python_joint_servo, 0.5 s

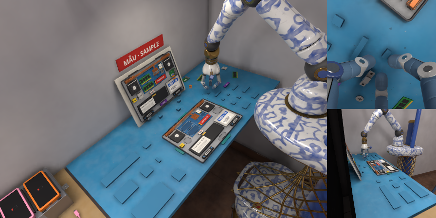R joints -10 44 -18 106 22 34 -26, 513 -28 56, 0 0 -100, 100 8 0, 21, tips 0 -18 146, 16 9 147, -16 9 147. Torso joints 580. Base. Camera 4 794 775, 56 -49 -67, -74 -67 -12
arm.servo_j([-0.180, 0.767, -0.311, 1.849, 0.390, 0.590, -0.460])
arm.gripper.move(0.021)
arm.move_thumb(0.000, -0.018, 0.146)
arm.move_index(0.016, 0.009, 0.147)
arm.move_middle(-0.016, 0.009, 0.147)
torso.move(0.580)
base.move(0.000, 0.000, 0.000)

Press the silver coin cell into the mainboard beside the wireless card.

arm.servo_j([0.063, 0.860, -0.298, 1.664, 0.356, 0.674, -0.681])
